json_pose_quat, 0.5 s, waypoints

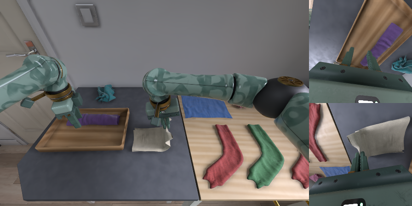R 506 -48 97, 1 -20 -98, -1 98 -20, 4. L 505 295 131, 0 0 -100, 94 34 0, 39. Base. Head 0 42. Camera 192 0 502, 74 0 -67, 0 -100 0
{"right": {"position": [0.506, -0.048, 0.097], "rotation": [0.006, -0.004, 0.995, -0.100], "gripper": 0.004}, "left": {"position": [0.505, 0.295, 0.131], "rotation": [0.001, 0.576, 0.817, 0.000], "gripper": 0.039}, "base": [0.000, 0.000, 0.000], "head": [-0.002, 0.733]}

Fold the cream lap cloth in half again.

{"right": {"position": [0.505, -0.014, 0.094], "rotation": [0.008, 0.006, 0.991, -0.131], "gripper": 0.000}}
